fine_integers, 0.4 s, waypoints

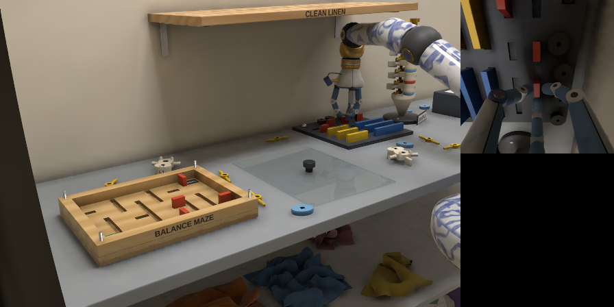R 665 -57 37, 0 5 -100, 84 -53 -3, 19, tips 0 -17 147, 15 9 147, -16 9 147. Base. Camera -446 1082 433, 81 -50 -32, -54 -84 -3
66525,-5662,3725,-27142,-14937,-309,1858,0,-1656,14698,1512,873,14696,-1551,882,14671,0,0,0

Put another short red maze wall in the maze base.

66525,-5662,3125,-27542,-15037,-45,0,0,-1082,14661,987,586,14659,-838,530,14673,-7,-40,0
